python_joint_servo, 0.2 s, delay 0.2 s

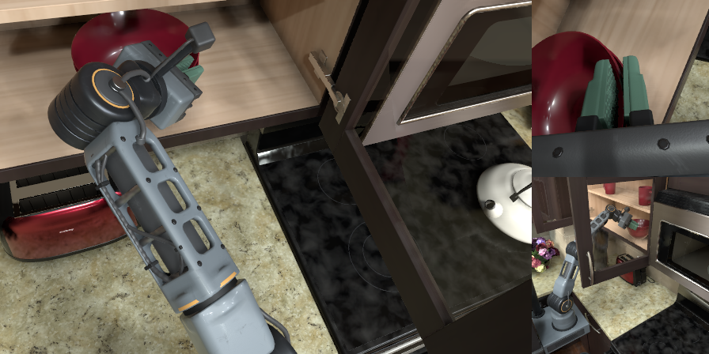R joints -17 26 43 -58 81 -100, 617 9 569, 57 -70 -43, -82 -50 -29, 9. Torso joints 578. Camera 167 153 1023, 46 -34 -82, -37 -91 16
arm.servo_j([-0.303, 0.453, 0.749, -1.015, 1.408, -1.752])
arm.gripper.move(0.009)
torso.move(0.578)

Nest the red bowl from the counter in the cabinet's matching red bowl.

arm.servo_j([-0.304, 0.452, 0.750, -1.010, 1.408, -1.756])
arm.gripper.move(0.028)
